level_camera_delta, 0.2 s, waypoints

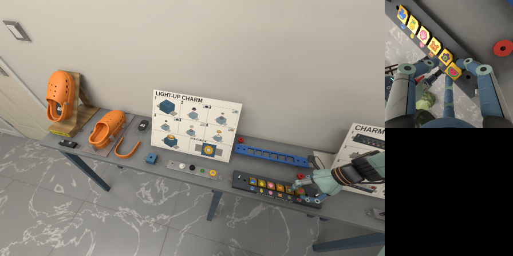R 444 671 241, -40 91 4, 91 41 -10, 38, tips 0 -31 146, 22 12 148, -22 12 148. Base. Camera 730, 0 76 65, 100 0 0

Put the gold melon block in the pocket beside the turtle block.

R502503501500503500484t500500500i489499497m510498497 B500500500
